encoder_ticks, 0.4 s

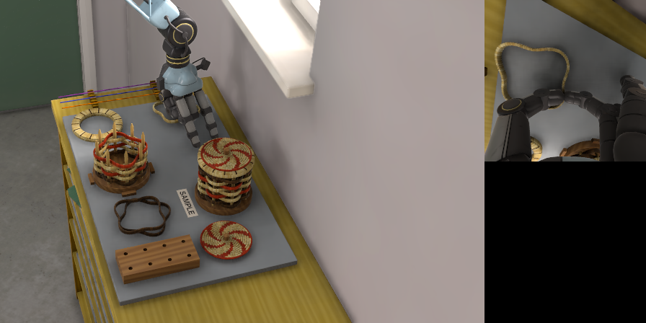R joints -40 89 -32 63 44 40 77, 792 279 30, 2 -9 -100, 23 -97 9, 0, tips 0 -14 158, 30 105 171, 0 7 159, -30 108 171. Torso joints 857. Base. Camera 119 -1235 1315, 38 66 -65, 89 -45 7
1598,3055,1688,2769,2554,2506,2924,0,0,-14,158,30,105,171,0,7,159,-30,108,171,857,0,0,2048

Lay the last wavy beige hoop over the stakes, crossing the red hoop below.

1587,2934,1708,2954,2578,2459,2871,0,0,-1,150,30,99,175,0,-12,147,-30,109,169,858,0,0,2048
